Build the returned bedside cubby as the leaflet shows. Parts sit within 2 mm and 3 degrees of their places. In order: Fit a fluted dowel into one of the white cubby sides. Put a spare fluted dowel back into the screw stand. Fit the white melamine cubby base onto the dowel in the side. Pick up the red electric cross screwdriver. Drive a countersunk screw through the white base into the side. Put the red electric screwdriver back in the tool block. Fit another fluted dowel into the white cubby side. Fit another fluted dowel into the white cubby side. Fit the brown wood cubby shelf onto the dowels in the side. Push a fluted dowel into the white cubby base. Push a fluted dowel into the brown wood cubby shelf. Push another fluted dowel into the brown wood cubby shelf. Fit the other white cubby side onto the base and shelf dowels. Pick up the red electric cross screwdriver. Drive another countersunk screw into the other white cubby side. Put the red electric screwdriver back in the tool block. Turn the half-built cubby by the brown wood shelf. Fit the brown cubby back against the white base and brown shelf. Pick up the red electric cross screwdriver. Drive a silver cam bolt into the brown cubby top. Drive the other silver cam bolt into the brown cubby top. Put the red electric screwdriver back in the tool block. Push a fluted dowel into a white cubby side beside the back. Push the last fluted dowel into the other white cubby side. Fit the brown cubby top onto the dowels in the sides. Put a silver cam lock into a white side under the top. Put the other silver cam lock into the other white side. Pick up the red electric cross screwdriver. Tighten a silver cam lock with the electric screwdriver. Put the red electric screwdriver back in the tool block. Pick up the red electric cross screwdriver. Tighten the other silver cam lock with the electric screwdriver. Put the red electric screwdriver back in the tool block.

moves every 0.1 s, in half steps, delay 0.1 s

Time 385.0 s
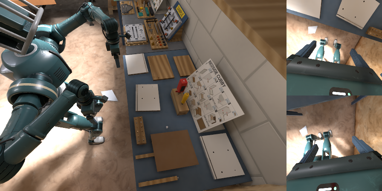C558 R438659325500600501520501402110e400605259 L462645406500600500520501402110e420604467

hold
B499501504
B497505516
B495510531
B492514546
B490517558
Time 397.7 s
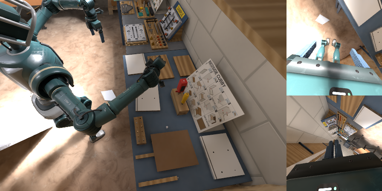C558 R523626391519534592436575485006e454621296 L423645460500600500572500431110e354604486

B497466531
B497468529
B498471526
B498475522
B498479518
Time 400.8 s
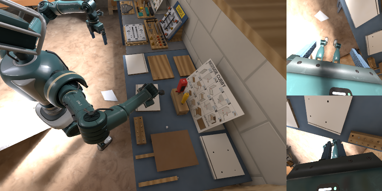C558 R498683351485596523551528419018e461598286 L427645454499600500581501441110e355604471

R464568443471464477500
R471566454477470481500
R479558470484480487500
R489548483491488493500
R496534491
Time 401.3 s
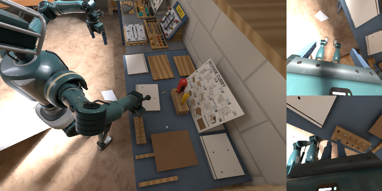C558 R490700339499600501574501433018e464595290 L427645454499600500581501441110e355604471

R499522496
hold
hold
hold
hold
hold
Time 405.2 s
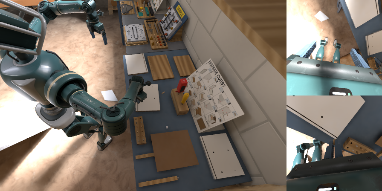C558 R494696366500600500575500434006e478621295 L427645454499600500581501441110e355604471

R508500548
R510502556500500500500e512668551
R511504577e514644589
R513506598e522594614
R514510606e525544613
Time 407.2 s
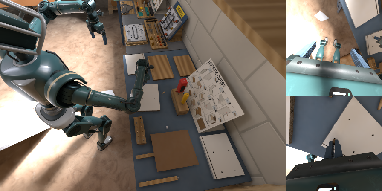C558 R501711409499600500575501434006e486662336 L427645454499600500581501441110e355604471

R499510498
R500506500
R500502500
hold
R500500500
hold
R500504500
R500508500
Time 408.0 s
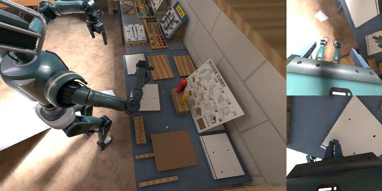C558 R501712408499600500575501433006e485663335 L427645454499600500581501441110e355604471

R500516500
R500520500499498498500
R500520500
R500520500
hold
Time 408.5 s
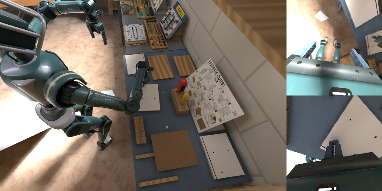C558 R501714408500600500575500434006e485663335 L426645453500600500581500441110e355604471

R500518500
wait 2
R500522500
R500526500
R500530500
R500534500
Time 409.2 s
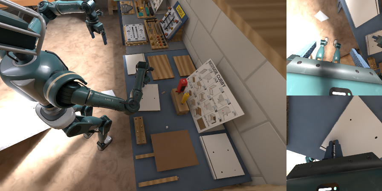C558 R501715408501600501575500434006e485664335 L426645453500600500581500441110e355604471

R500534500
hold
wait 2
R497524499
R497518499
R497510499
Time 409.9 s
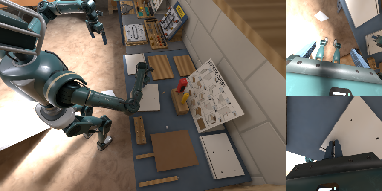C558 R501716409501600501575500434006e485664335 L426645453500600500581500441110e355604471

R497500499498500501512
R497486499
R500466500
R500442500
R500426500
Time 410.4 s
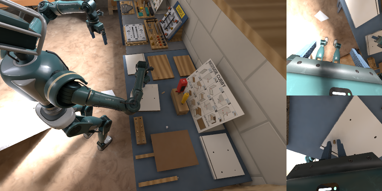C558 R501709409500600500575500434018e486661335 L427645454499600500581501441110e355604471

R502436499
R500454500
R500476500
hold
hold
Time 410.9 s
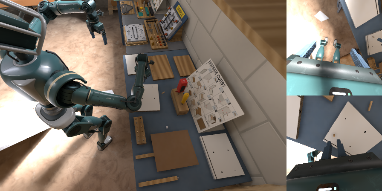C558 R501698408500600500575500434018e487658336 L427645454499600500581501441110e355604471

hold
hold
hold
R500502500
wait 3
R506502498504502499508
R514504492507504495500
R534506482512506487500
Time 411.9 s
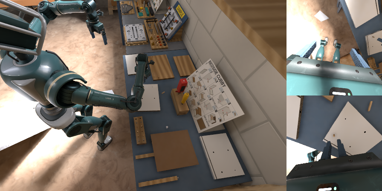C558 R502698408501600502575500433026e487658334 L427645454499600500581501441110e355604471

R554510472521510477500
R575514462529514469500
R589514454535516463500
R593514452536516460500
R587514454535516463500
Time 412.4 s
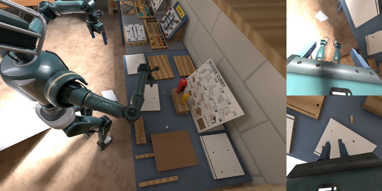C558 R523702398532591525565498424026e485651311 L427645454499600500581500441110e355604471

R575520466529512469500
R560528478521508477500
R540534493512504487500
R526536505505502496500
R516530507
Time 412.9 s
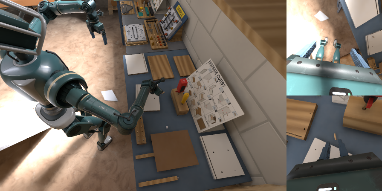C558 R537708393549579537559501419026e482649305 L427645454499600500581500441110e355604471

R509518505
R503508503
hold
hold
R503504501
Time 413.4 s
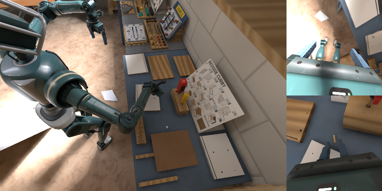C558 R539712394549579537559501419026e482651307 L427645454499600500581501441110e355604471

R506506504
R509512507499498498500
R513518510
R514520509499498498500
R514522509
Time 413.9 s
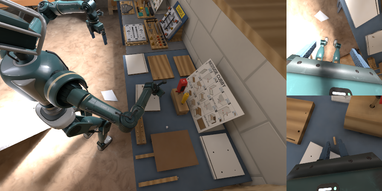C558 R541716396550579537560500420026e483655310 L427645454499600500581501441110e355604471

R514522507500498500500
R510522509
R509518505
R504512505
R505510502
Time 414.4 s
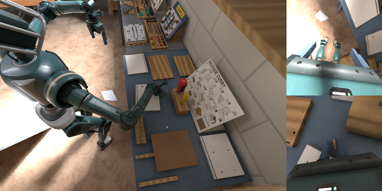C558 R543719397549578538561500420026e483658312 L426645453500600500581500441110e355604471

R505512502500500500474
hold
hold
hold
hold
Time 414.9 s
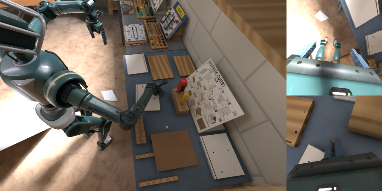C558 R544719398549578539561501421007e483658313 L426645454500600500581500441110e355604471

hold
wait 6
R501508493
R499502492
R494490490
R487476488
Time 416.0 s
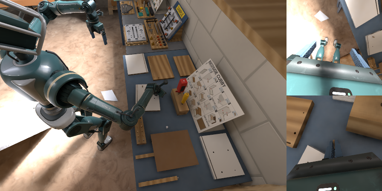C558 R543719397549578538561500420006e483657312 L427646454499600500581501441110e355604471

R482458488
R481452484
R480452482
R481456484
R485466489
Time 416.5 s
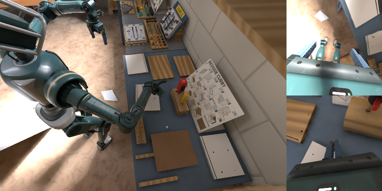C558 R538707393550578538561500421006e482648305 L427645454499600500581501441110e355604471

R489476494
R495486498500502500500
hold
R500500500
hold
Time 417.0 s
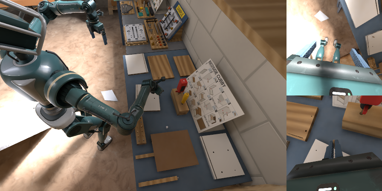C558 R537703392550578537560500420006e482645303 L427645454499600500581501441110e355604471

hold
R497500497499500503500
R494502490499504507500
R484502476500510517500
R474502463500516528500
R463500450498524539500
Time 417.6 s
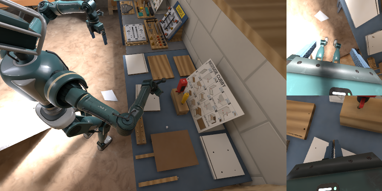C558 R533704387542584534554507416006e482642301 L427645454499600500581501441110e355604471

R456500442500528548500
R453500437498530550500
R453500435499530552500
R451500438499530552500
R450498438499530552500
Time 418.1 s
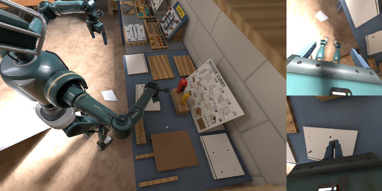C558 R521704371508596526522524405006e479630295 L427645454499600500581501441110e355604471

R450496438498528550500
R450496438499530552500
R450494440499530552500
R451492442498530550500
R451492442498528550500
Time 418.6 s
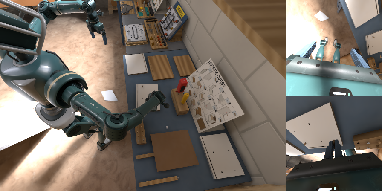C558 R508702355470591528484524404006e476620292 L427645454499600500581501441110e355604471

R451492442499528552500
R454492443499530552500
R454492445500530549500
R459494452500526543500
R467502459500520537500
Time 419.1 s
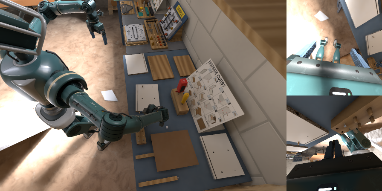C558 R496700340441571540451508413006e474617290 L427645454499600500581500441110e355604471

R478516472500514526500
R487528484500508515500
R495528493
R497522499
R500514500
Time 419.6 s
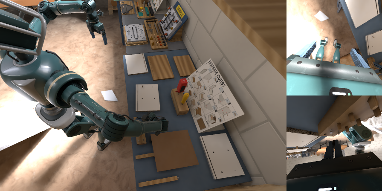C558 R492706336435562544445501417006e476621291 L427645454499600500581501441110e355604471

hold
R500502500
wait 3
R499502503
R498504505
R498506505
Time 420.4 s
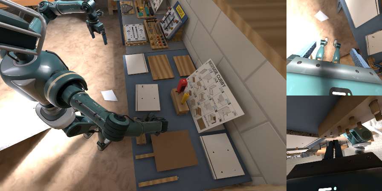C558 R492707336436563544445501417006e476622291 L427645454499600500581501441110e355604471

R499506503
R501506502
R500504500
R500502500
hold
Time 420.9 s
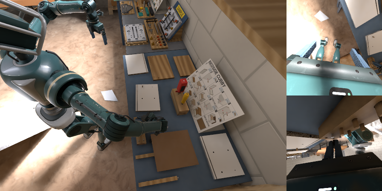C558 R492708337436563544445501417006e476623292 L427645454499600500581501441110e355604471

hold
R500504500
R500508500
R500512500
R498516501
R500514500
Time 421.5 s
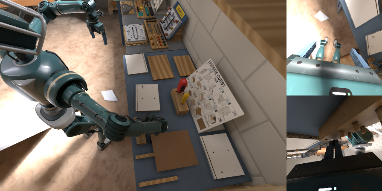C558 R492710337435562544445502417006e477625292 L426645454500600500581500441110e355604471

R500518500
R500518500497500499500
hold
hold
R498516501
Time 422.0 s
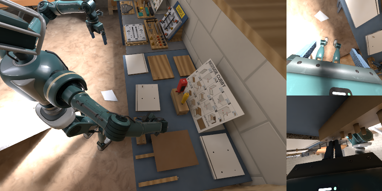C558 R492710337434561544445501417006e477626292 L426645454500600500581500441110e355604471

R498512501
R498506501
R498500501
R495498504
R493498505
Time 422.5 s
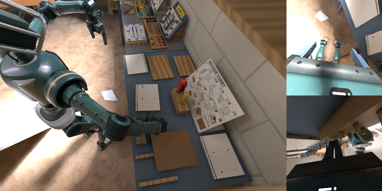C558 R492710337435562544445501417006e476624292 L427646454499600500581501441110e355604471

R495498504
R495500504
hold
hold
hold
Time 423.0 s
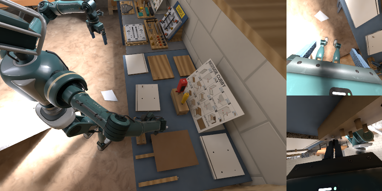C558 R491710338435563544445501417006e476623292 L427645454499600500581501441110e355604471

R500502500
R500506500
R500510500
R500512500
R500510500
hold
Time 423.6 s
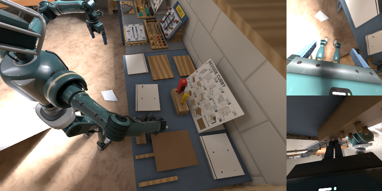C558 R491711338435562544445501417006e477625292 L426645454500600500581500441110e355604471

hold
hold
R500508500
R500506500
R502504499
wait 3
R500502500499500498510
R500502500499500498506
hold
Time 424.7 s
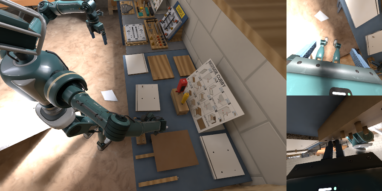C558 R491711338435562544445501417012e476624292 L427645454499600500581501441110e355604471

hold
hold
hold
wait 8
R502496499
R502486499
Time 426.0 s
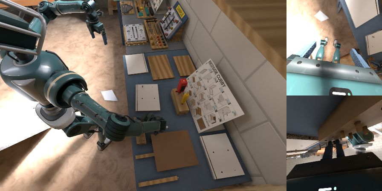C558 R491710338435563543445501417012e476624292 L427645454499600500581501441110e355604471

R504464499
R507444495
R513428490
R519422488
R519432488
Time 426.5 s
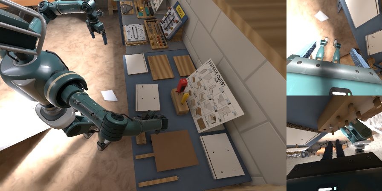C558 R494695336436563543445501417012e473615290 L427645454499600500581501441110e355604471

R515446490
R509470494
R504488499
hold
hold
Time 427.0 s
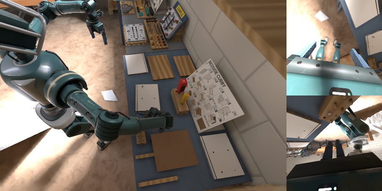C558 R496687334435563543445501416012e472612289 L427645454499600500581501441110e355604471

hold
R500502504500500500540
R500504515499500496540
R498508538497496488540
R500512560496492480540
R500516582494490474540
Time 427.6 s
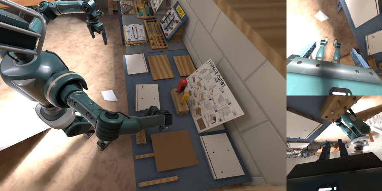C558 R495688340438567541447503415036e472612290 L427645454499600500581501441110e355604471

R500518597492490469540
R500518603493488466500
R501518605493488466500
R502518607493488466500
R501518610492488464500
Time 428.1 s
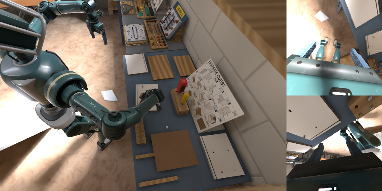C558 R495693367457585530459511410080e478624294 L427645454499600500581501441110e355604471

R502518607492488464500e531632552
R504516608492488464500e528630577
R505514610492488464500
R502516609492488464500
R504516608492488464500
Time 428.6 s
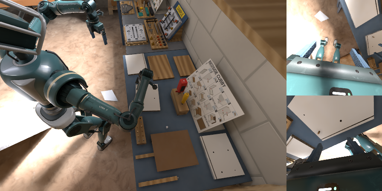C558 R495697396483596521473516405080e485655316 L427645454499600500581501441110e355604471

R504514606492488464500
R504512606492488464500
R504514606492486464500
R504514606492486464500
R503514604492486464500
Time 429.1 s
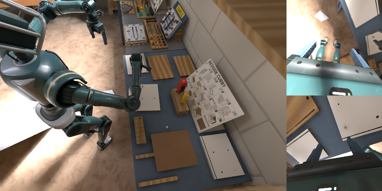C558 R496701425513598514489515402080e484663348 L427645454499600500581501441110e355604471

R504512606492488464500
R504512606492488464500
R504512606492486464500
R504514606490486465500
R505512604490488465500e450460602
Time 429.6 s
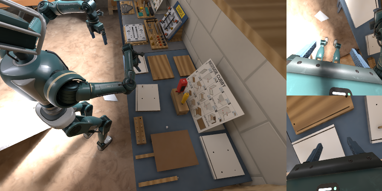C558 R495703458545589510506508400080e475660378 L427645454499600500581501441110e355604471

R506510597493488466500e447448599
R508506579495490472500e444460580
R506506558496492480500e446474565
R507506534497494488500e464484538
R508504514e484492515
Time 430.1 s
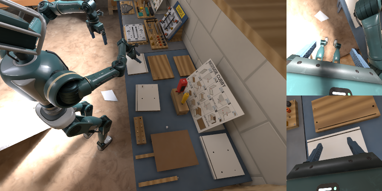C558 R495705478563577510515501401080e460650398 L427645454499600500581501441110e355604471

R505504502e497498503
hold
hold
hold
hold
hold
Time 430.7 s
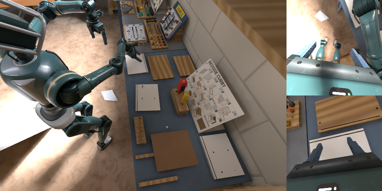C558 R496705478563577511515501401080e460650398 L427645454499600500581501441110e355604471

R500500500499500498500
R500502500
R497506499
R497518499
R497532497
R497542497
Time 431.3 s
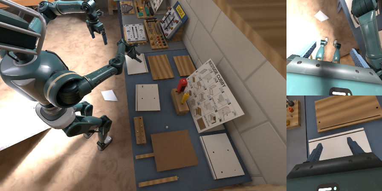C558 R495709478564577510515500401080e459652399 L427645454499600500581501441110e355604471

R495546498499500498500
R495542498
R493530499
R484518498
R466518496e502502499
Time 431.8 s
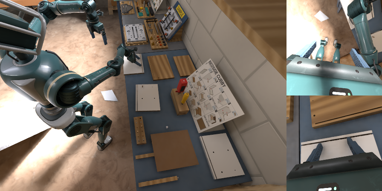C558 R494717477565575510514501401080e456656399 L426645453500600500581501441110e355604471

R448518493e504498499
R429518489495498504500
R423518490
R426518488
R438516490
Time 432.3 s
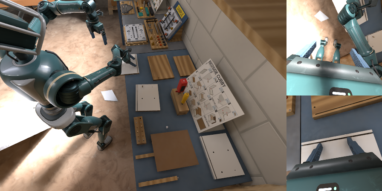C558 R480717476565575511515501401080e457655399 L426645453500600500581501441110e355604471

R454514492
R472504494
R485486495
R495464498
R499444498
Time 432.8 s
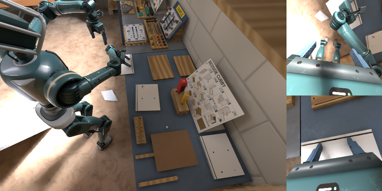C558 R471715474564576510515500401080e457653399 L427646454499600500581501441110e355604471

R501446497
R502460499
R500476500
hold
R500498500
